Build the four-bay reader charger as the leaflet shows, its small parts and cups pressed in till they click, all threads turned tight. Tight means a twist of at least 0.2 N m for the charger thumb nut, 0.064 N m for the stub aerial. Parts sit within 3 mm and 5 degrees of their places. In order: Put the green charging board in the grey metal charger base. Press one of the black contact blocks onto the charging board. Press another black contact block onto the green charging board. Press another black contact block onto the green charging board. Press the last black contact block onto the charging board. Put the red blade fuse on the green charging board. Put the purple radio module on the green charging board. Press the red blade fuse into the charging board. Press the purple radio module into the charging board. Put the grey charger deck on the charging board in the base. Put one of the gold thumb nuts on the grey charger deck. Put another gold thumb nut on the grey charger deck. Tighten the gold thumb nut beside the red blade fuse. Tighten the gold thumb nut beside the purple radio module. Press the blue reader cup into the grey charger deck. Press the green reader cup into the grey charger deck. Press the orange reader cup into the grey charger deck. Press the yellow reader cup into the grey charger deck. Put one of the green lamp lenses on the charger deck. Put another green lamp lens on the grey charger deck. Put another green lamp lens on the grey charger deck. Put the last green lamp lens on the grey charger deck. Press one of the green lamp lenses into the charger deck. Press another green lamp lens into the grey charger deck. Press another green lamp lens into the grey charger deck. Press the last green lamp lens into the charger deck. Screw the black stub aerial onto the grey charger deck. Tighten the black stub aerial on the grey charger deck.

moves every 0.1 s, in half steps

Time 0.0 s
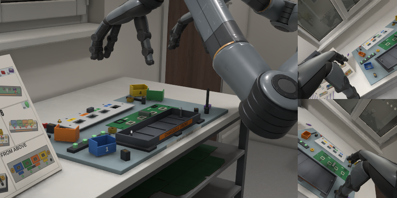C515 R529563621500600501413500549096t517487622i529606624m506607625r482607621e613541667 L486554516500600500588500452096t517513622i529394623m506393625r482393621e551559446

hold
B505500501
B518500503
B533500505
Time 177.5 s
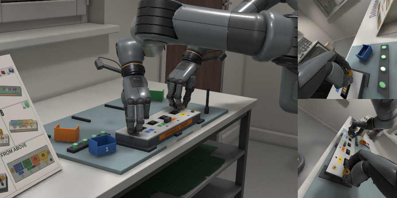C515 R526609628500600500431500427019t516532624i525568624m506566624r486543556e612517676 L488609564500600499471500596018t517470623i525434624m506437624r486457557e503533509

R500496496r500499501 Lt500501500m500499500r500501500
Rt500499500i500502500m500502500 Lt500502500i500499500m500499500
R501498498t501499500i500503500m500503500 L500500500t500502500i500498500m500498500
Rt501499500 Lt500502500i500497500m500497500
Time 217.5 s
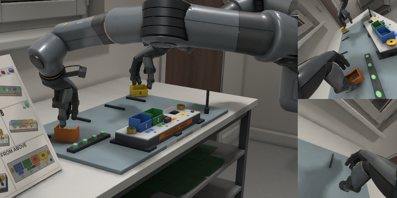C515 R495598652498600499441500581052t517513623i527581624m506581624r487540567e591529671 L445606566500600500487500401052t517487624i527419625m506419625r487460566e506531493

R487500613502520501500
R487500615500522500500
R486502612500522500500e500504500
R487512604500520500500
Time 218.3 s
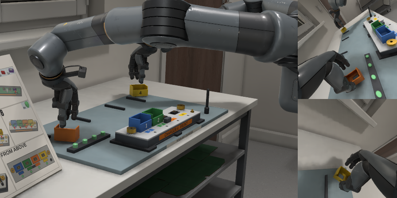C515 R490604694499600499465500594052t517513623i527581624m506581624r487540567e589535671 L445606567500600500487500401052t517487624i527419625m506419625r487460566e506532493

R499516508
R500506500
R500502500
hold
hold
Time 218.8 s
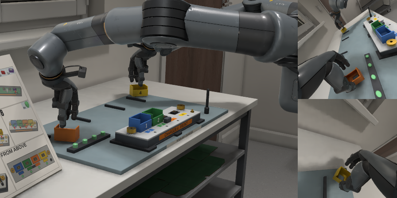C515 R490607695499600500465500594052t517513623i527581624m506581624r487540567e589537671 L445606566500600500487500401052t517487624i527419625m506419625r487460566e506532493

hold
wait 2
R504502501 L500502500500502500500
R507506503 L502508501
R507518505501500498500 L503518499
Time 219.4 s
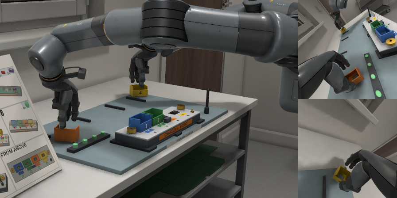C515 R491608696499600500465500594052t517513623i527581624m506581624r487540567e589537671 L445608566500600500486500401052t517487624i527419625m506419625r487460566e506532493

R503526503 L501528498501502498500
R500530500 L500532500
R500530500t500503500i500497500m500498500e494508498 L499530502500500500500t500496500i500503500m500503500
R503522499t500506500i500495500m500496500 L500522500t500494500i500505500m500505500
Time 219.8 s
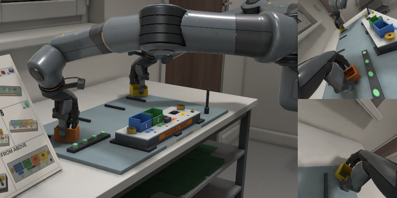C515 R491614696500600500465500594049t517514623i526579624m506580624r487540567e588540671 L445614566501600500485500401048t517485624i526421625m506421625r487460566e505535495

R501510498m500496500 L502510501t500494500i500505500m500505500
Rt500504500i500495500m500496500 L503506499t500496500i499506500m500505500
Rt500504500i500495500m500496500 Lt500496500i499506500m500505500
Ri500496500m500496500 Li499506500m500505500
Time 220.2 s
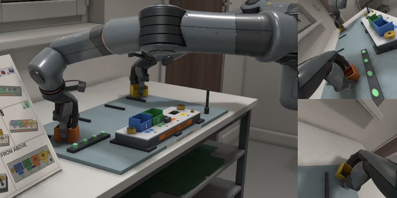C515 R491615696500600500465500594038t517519624i526573625m506574624r487540567e588540670 L445615566500600500485500401037t517481624i526428625m506427625r487460566e505536495

Rt500504500i500496500m500496500 L500498500t500501500i500501500m500505500
Rt500499500i500501500m500496500 Lt500494499i500504499m500502499
Rt500505499i500498500m500499500 Lt502480496i499510498m500507498r500500498
Rt501518496i499492498m500494498r500500498 L500498500t503469491i499515496m500512495r500500497
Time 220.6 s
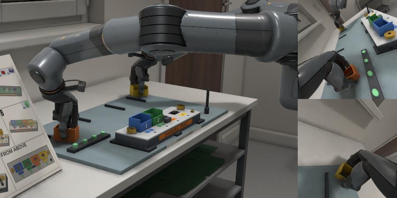C515 R491615696500600500465500594036t517520623i526572625m506573624r487540566e588540670 L445615566500600500485500401034t517479623i526429625m506429625r487460565e505536495

R500494500t503530492i499486497m500488496r500500497 L500494500t503468490i499516496m500514495r500500497
R502486501t503531490i499484496m500486495r500500497 L502484501t503468490i499518495m500516495r500500497
R503468497500498500500t504531490i499483496m500484495r500500497 L506464502500504500500r500500497
R507450492500492500500r500500497 L514442508500512500500r500500497
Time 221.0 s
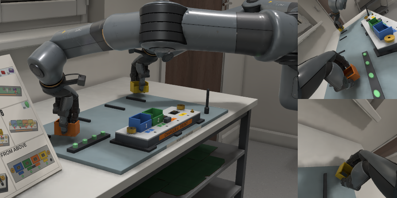C515 R492610695500600500464500593033t516523623i526572625m506572624r487540562e589538671 L446610567500600500483500401033t516479623i526429625m506429625r487460561e505534494

R515436478500476500500r500500497 L534428517500530500500t504468489m500516494r500500497
R526432465500462500500t504531490r500500497 L554426527500546500500e504472506
R537442452500448500500 L571438538500560500500r500499498e499476521
R543456442500436500500r500501498 L583452546500570500500e494488532
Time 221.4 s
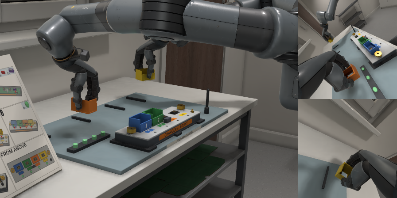C515 R498597686499600501436499577033t516522623i526572625m506572624r487540559e601530676 L458595573500600500448500415033t516478623i526429625m506429625r487459558e505528495

R547478437498432499500 L587474548500572500500e492496540
R545492436498432499500 L586490545500574500500t505468490r500499499e491500548
R545498436500432500500r500501499 L586498545500574500500e490502554
R548502435500430500500 L587500548499574497500e495504558
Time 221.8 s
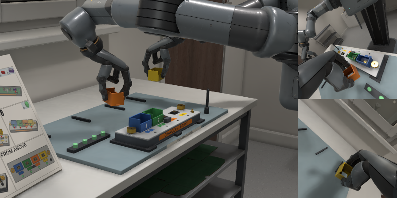C515 R508595672499600501406499535033t516522623i526571625m506572624r487542558e617526679 L477593584500600500410500456033t517478623i526429625m506429625r487458557e504528505

R547502437498430499500 L585500547498572499500
R545500438498434499500r500501499 L586502545500572500500
R537500448498444499500e527482497 L586500545500572500500e501504565
R529500457498456499500e516484497 L584500544500572500500e507498571
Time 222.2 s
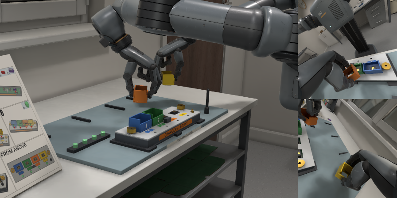C515 R517595660499600500401499490033t516522623i526571625m506572624r486543557e625523679 L496593594500600500401500511033t517479623i526429625m506429625r487458557e503529519

R518500475498472499500 L580502543500568500500e510498570
R511502489500486500500 L571504538500560500500
L550514527500542500500
R501500498 L530528516500524500500
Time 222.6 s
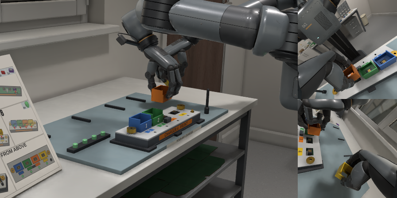C515 R519595658499600500402499480033t516522623i526571625m506572624r486543557e627522679 L510595601500600500412500548033t517479623i526429625m506429625r487458557e505530532

L513540505500512500500
R499500497498500499500 L504544501
L500532500
L500516500
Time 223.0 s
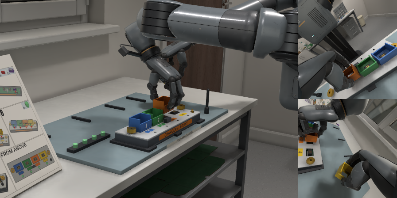C515 R518595657499600500402499480033t516522623i526571625m506572624r486543557e627522679 L510603602500600500414500551033t517479623i526429625m506429625r487458557e506535534

L500506500
hold
hold
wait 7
L503504499
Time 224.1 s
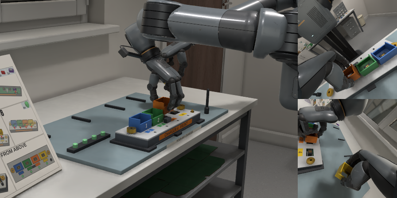C515 R519595657500600499402499480033t516522623i526571625m506572624r486543557e627522679 L511603602500600500414500551033t517479623i526429625m506429625r487458557e506535534

L503508499498502499500
L503510499e502500505
L502510501e502496505
L502510501e500502504
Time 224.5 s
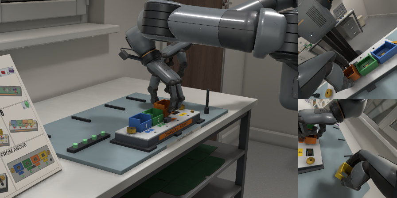C515 R519595657500600499402499480033t516522623i526571625m506572624r486543557e627522679 L511606602500600499414501551033t517479623i526429625m506429625r487458557e506535535

L500508500
R500500500 L500510500
L501510498
L501510498
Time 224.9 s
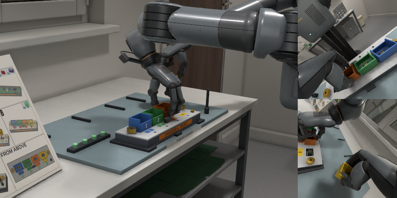C515 R519595657500600499402499480033t516522623i526571625m506572624r486543557e627522679 L511608602500600499414501552033t517479623i526429625m506429625r487458557e506536535

L500510500
L500500500
hold
hold
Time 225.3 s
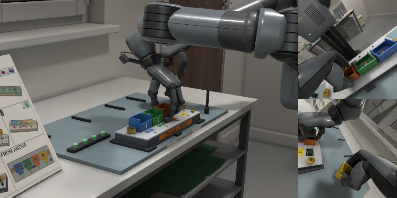C515 R519595657500600499402499480033t516522623i526571625m506572624r486543557e627522679 L511608602500600499414501552033t517479623i526429625m506429624r487458557e506537535

hold
L500500500
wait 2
Rt505531490m500484494 L500504500
L500508500
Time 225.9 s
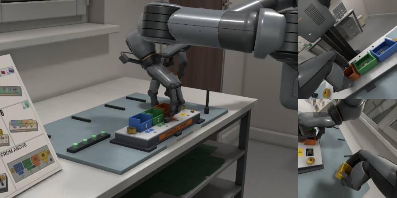C515 R519595657500600499402499480033t517522623i526572625m506572624r486543557e627522679 L511608602500600499414501551033t517479623i526429625m506429624r487458557e506537535

L500512500
L500516500
L500520500
L500526500
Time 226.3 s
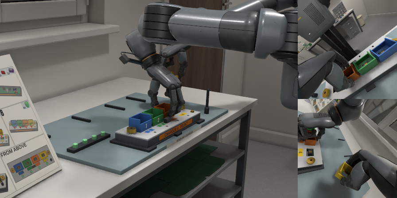C515 R519595657499600500402499480033t517522623i526572625m506572624r486543557e627522679 L511608602500600500414500552033t517479623i526430625m506430624r487458557e506537535

L500530500
L500532500
L500536500
L500540500
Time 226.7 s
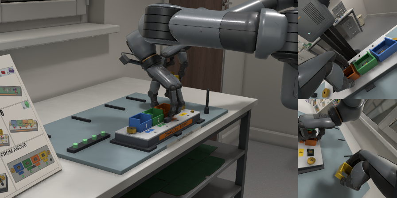C515 R519595657499600500402499480033t517522623i526572625m506572624r486543557e626522679 L511609602499600500414500552033t517479623i526430624m506430624r487458557e506538535

L497502503500500500500
L497502501499500497500
hold
R500498500
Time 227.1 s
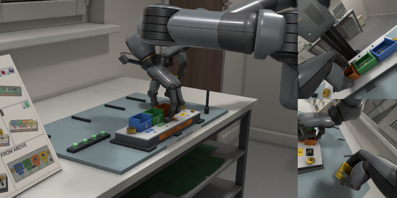C515 R518595657500600499402499480033t517522623i526572625m506572624r486543557e627522679 L511608602500600499414501552033t517479623i526429625m506429624r487458557e506538535

hold
hold
R500502496500504500500 L500502500498500499500t502471491i499517496m500514495r500499499
R500500489500506500500 L500498500t501487497i499508498m500507498
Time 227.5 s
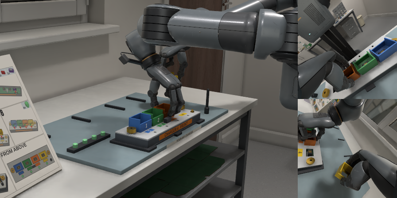C515 R519595657499600500402499481033t517522623i526572625m506572624r486543557e627522679 L511608602500600499414501552033t517479623i526429625m506429624r486458557e506538535

R501500492 Lt500501500i500499500m500500501r500501500
R500500496 L500496500m500499500r500501501
L500492500t500501500i500499500m500499500
L500484500t500501500i500498500m500498499
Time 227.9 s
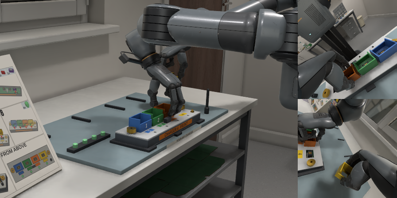C515 R519595656499600500402499483033t517522623i526572625m506572624r486543557e627522679 L511608602500600499414501552037t517481624i526427625m506427625r487458557e506538535

L500468500t500503500i500496500m500496500
L498454499500498500500t500505500i501495500m500494500r500501504
L491450495500490500500t500503500m500496500r500501505e498470489
R502500494500504500500 L480456490500480500500t500495500i500505500m500504500r500501508
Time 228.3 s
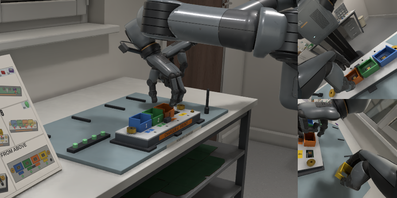C515 R519595656499600500402499483033t517522623i526572625m506572624r486543557e627522679 L510599601500600499413501549047t517485624i526422625m506422625r487459561e506533533

R502500467501518498500 L461472483500464500500m500505500
R503502435501534498500t503531489 L447490476500448500500t500494500i499506500m500505500
R504502405501548498500 L437498470501438498500t500496500i500505500m500505500
R505502389500556500500 L432500466501434498500t500496500m500505500e491496439
